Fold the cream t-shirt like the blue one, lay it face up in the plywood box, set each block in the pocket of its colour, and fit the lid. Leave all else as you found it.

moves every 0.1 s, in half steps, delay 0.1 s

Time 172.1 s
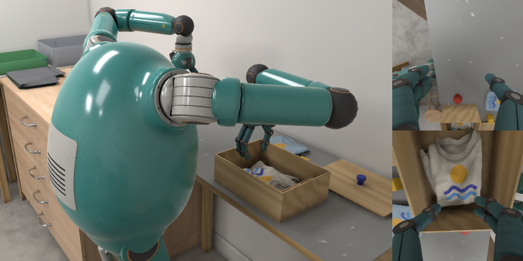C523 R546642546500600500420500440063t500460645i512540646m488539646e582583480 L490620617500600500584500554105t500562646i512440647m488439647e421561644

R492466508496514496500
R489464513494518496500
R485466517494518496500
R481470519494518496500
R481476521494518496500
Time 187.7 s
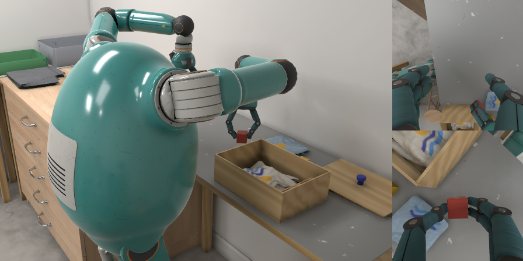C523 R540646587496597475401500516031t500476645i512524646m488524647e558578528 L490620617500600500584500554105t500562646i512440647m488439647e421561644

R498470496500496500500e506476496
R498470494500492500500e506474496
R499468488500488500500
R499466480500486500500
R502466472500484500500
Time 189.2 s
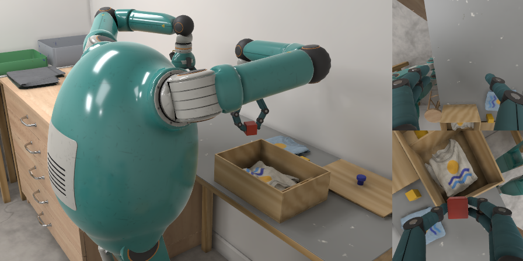C523 R544629560506597476402501478031t500476645i512524646m488524647e572565508 L490620617500600500584500554105t500562646i512440647m488439647e421561644

R518500435498484500500
R518502431498486500500
R520502431498486500500
R522502431498486500500
R522502431500486500500
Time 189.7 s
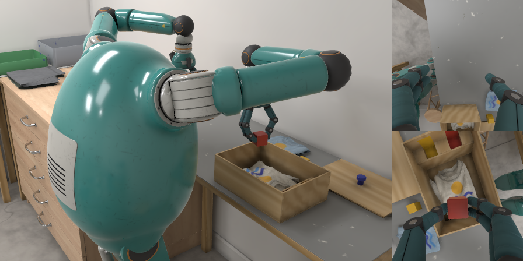C523 R550630540510597477407501463031t500476645i512524646m488524647e580564487 L490620617500600500584500554105t500562646i512440647m488439647e421561644

R520502435500484500500e510490431
R520502437498486500500e506488434
R519502441498486500500
R519502445498486500500
R519502451498486500500
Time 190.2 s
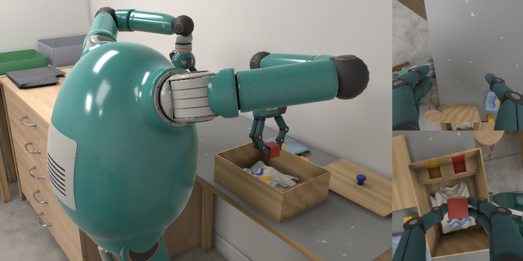C523 R555630524513597479413501451031t500476645i512524646m488524647e582562472 L490620617500600500584500554105t500562646i512440647m488439647e421561644

R517502455500488500500
R514502463500490500500
R512504467500490500500
R512506471
R512506473500498500500
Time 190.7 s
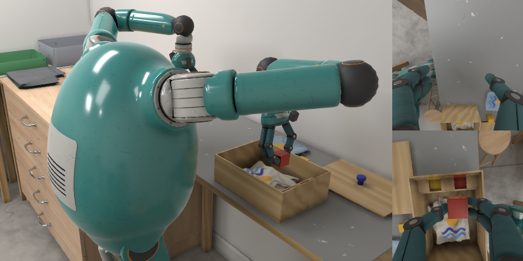C523 R560631512516597480419501442031t500476645i512524646m488524647e580562456 L490620617500600500584500554105t500562646i512440647m488439647e421561644

R511508475498498500500
R509510477498498500500
R509510481500498500500t500506499i500495499m500494498
R509510481
R507512484500498500500
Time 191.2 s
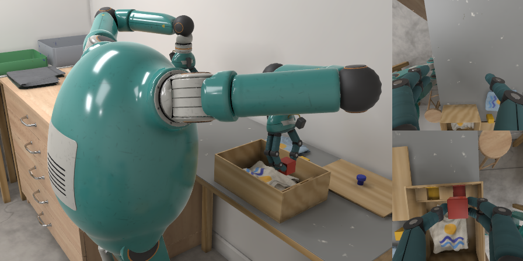C523 R563634507516597480420501441031t500476645i512524646m488524647e579562450 L490620617500600500584500554105t500562646i512440647m488439647e421561644

R507512486
R507510488500498500500
R505510490
R506510492
R506508492500498500500
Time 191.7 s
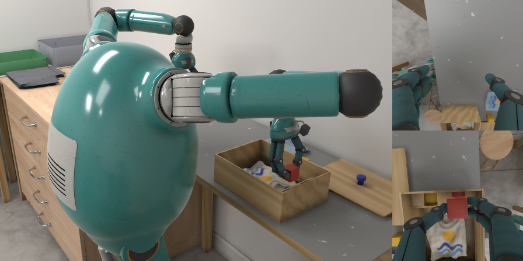C523 R565637503516597480420501439031t500476646i512524646m488523646e578563445 L490620617500600500584500554105t500562646i512440647m488439647e421561644

R504504496
hold
hold
R500504498
R500510498
R500514498
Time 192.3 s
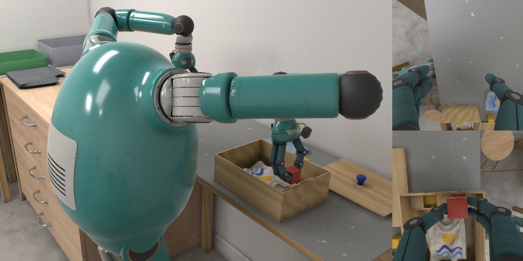C523 R565638502516597481421501439031t500476646i512524646m488523646e578563444 L490620617500600500584500554105t500562646i512440647m488439647e421561644

R502516498
R500518498
R500518500
R500518500
R500518500
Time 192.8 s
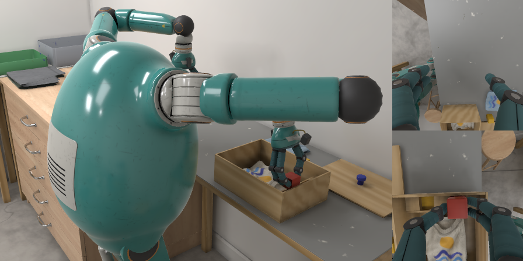C523 R565643502516597481421501439031t500476646i512524646m488523646e578566444 L490620617500600500584500554105t500562646i512440647m488439647e421561644

R500514500
R500510500
R500506500
hold
hold
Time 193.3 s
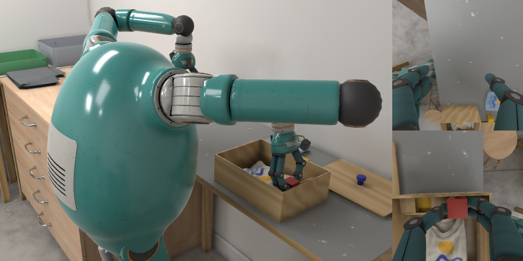C523 R565646502516597481421501439031t500476646i512524646m488523646e578568445 L490620617500600500584500554105t500562646i512440647m488439647e421561644

R500504500
R500508500
R500510500
R500512500
R500510500
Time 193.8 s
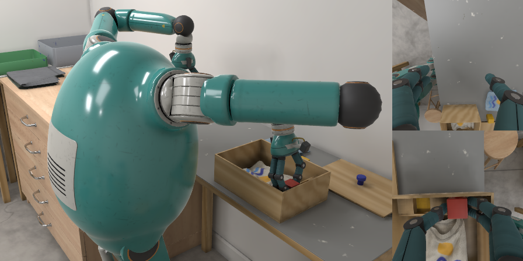C523 R565648502516597481421501439031t500476646i512524646m488523646e579569445 L490620617500600500584500554105t500562646i512440647m488439647e421561644

R500508500
hold
R500506502
Rt500507498m500496500
hold
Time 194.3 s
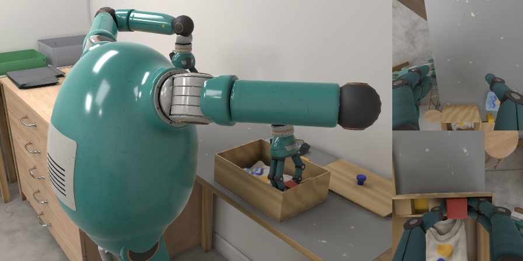C523 R565649502516597481421501439031t500475646i512524646m488523645e579569445 L490620617500600500584500554105t500562646i512440647m488439647e421561644

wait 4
R500502498
R500498498
hold
hold
R500500500
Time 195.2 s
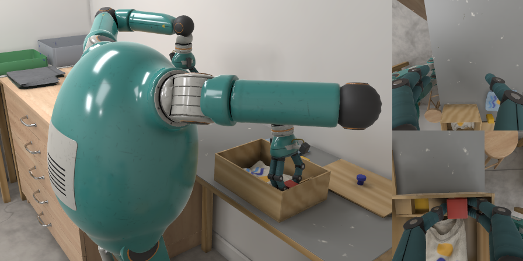C523 R565649502516597481421501439031t500475646i512524646m488523646e579569445 L490620617500600500584500554105t500562646i512440647m488439647e421561644

hold
Rt500505499i500496499m500497500
Rt500502500i500499500m500499500
Rt500499500i500501500m500501500
Rt500498500i500502500m500502500
Rt500497500i500504500m500504500
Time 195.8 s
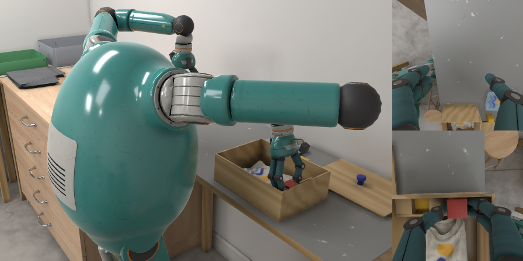C523 R565649502516597481421501439033t500474646i512525647m488524646e579569445 L490620617500600500584500554105t500562646i512440647m488439647e421561644

hold
Rt500498500i500502500
Rm500503500
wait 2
Rm500502500
hold
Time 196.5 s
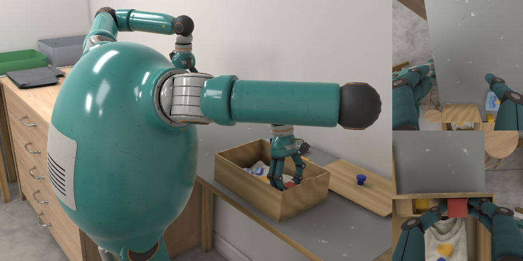C523 R565649502516597481421501439040t500471646i512528647m488528646e579569445 L490620617500600500584500554105t500562646i512440647m488439647e421561644

hold
R500492500
R498482502
R498474504m500499501e500480502
R498470504m500498500
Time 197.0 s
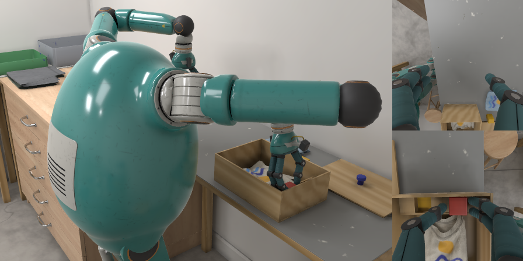C523 R565645503516597481421501439040t500471646i512528647m488529646e579567445 L490620617500600500584500554105t500562646i512440647m488439647e421561644

R498468504t500500499
R498466506m500499500
R498468508
R500468508
R503468510
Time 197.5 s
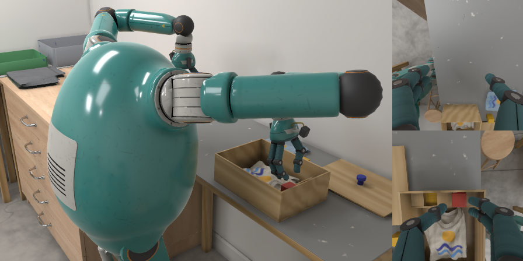C523 R565637504516597481421501439040t500471645i512528647m488528647e578563446 L490620617500600500584500554105t500562646i512440647m488439647e421561644

R503470510
R500476508
R500482508
R500488506
hold
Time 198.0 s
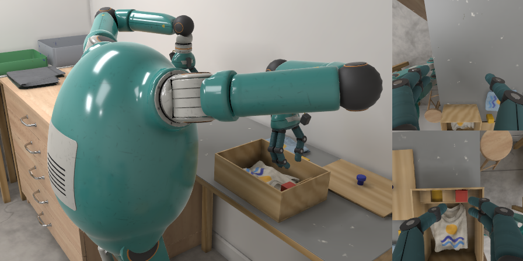C523 R565630507516597481421501439040t500471645i512528647m488528647e578560447 L490620617500600500584500554105t500562646i512440647m488439647e421561644

hold
hold
R505500510t500497500i500503500m500503500
R509498519
R514496527t500497500i500503500m500503500
R514494529
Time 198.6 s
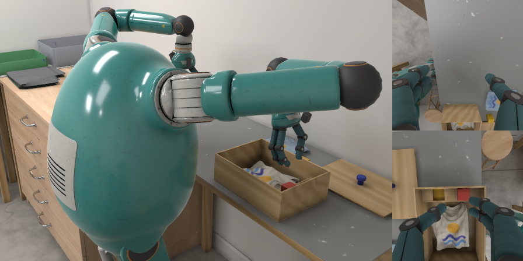C523 R566629510516597481421501439044t500469645i512530647m488530647e579560451 L490620617500600500584500554105t500562646i512440647m488439647e421561644

R514494531
R516496533
R518496537
R518496539
R518496541e504498536
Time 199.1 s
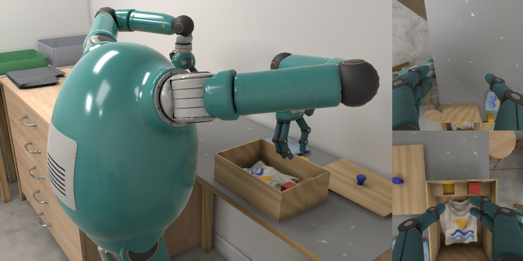C523 R571628519516597480421501439046t500468645i512531647m488531647e581561459 L490620617500600500584500554105t500562646i512440647m488439647e421561644

R519498543e502498538
R519498545e502502540
R519500545e502504540
R519500545
R519498547
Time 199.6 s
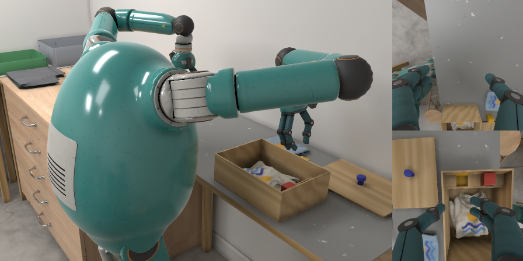C523 R576628531516597480421501439046t500468645i512531647m488531647e582562470 L490620617500600500584500554105t500562646i512440647m488439647e421561644

R519500551
R519500553
R519502557
R520506563
R520510565
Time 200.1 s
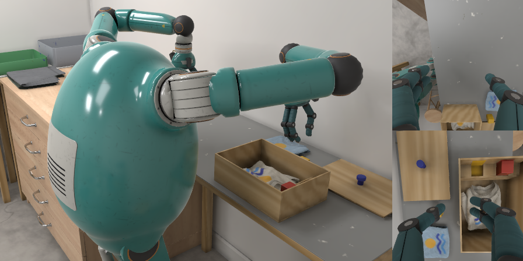C523 R581628546516597480421500439046t500468645i512531647m488531647e581564485 L490620617500600500584500554105t500562646i512440647m488439647e421561644

R520510563500500500500
R519512559
R517514555
R515516545
R512516535
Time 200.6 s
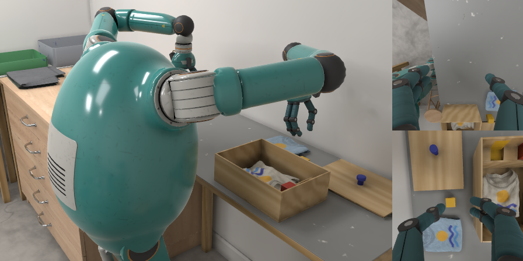C523 R586631561515597480421500439046t500468645i512531647m488531647e577567498 L490620617500600500584500554105t500562646i512440647m488439647e421561644

R510518525500500500500
R507520516
R502524508
R502530502
R502536500e500512504
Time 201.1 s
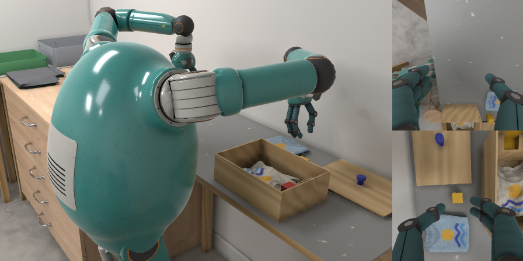C523 R588637567515597479421500439046t500468645i512531647m488531647e575571504 L490620617500600500584500554105t500562646i512440647m488439647e421561644

R502538502
R502538502
R502538500
R500536500
R500532500
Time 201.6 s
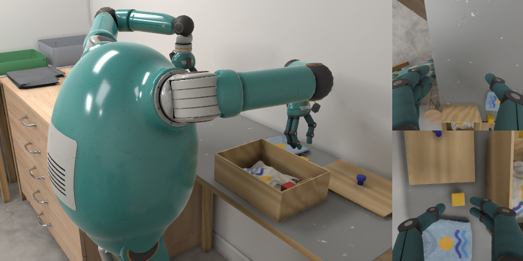C523 R588648567515597480421500439046t500468645i512531647m488531647e574577506 L490620617500600500584500554105t500562646i512440647m488439647e421561644

R500518500
hold
hold
hold
R500506500
R502514500
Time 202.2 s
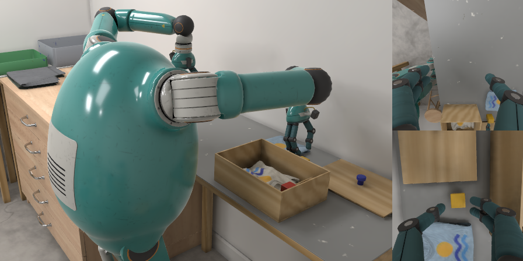C523 R588652567516597480421500439046t500468645i512531647m488531647e574578506 L490620617500600500584500554105t500562646i512440647m488439647e421561644

R502520498
R502520498
R502522498
R502524498
R502524498500498500500
